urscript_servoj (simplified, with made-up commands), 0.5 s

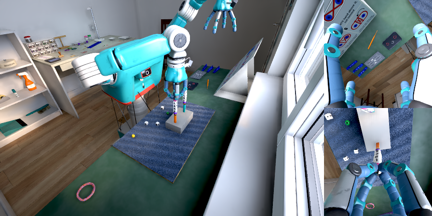R joints 118 66 -78 87 -67 103 -78, 512 -251 192, 0 0 -100, 61 -79 0, 8, tips 0 -9 123, 9 0 123, 0 12 123, -12 0 123. L joints 149 35 -117 35 -37 116 -62, 521 162 369, 0 0 -100, 0 -100 0, 126, tips 0 73 123, 73 0 123, 0 -73 123, -73 0 123. Torso joints 201. Base. Camera 767 -691 514, -48 64 -60, 82 57 -5
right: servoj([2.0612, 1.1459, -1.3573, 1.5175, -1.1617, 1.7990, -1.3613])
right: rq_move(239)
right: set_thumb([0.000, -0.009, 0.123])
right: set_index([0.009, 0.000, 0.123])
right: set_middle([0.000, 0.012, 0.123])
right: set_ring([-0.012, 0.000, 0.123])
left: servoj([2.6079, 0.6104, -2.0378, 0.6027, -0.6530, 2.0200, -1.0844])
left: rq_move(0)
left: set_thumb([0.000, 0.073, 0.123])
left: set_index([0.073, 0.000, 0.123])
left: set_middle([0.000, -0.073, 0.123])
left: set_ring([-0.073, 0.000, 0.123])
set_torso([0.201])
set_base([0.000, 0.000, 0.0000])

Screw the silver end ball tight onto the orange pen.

right: servoj([2.1350, 1.1541, -1.4813, 1.5214, -1.1110, 1.7383, -0.3168])
right: rq_move(255)
right: set_thumb([0.000, -0.002, 0.119])
right: set_index([-0.002, 0.000, 0.116])
right: set_middle([0.000, -0.001, 0.116])
right: set_ring([0.000, 0.000, 0.117])
left: servoj([2.6064, 0.6148, -2.0378, 0.6147, -0.6521, 2.0126, -1.0809])
set_torso([0.202])
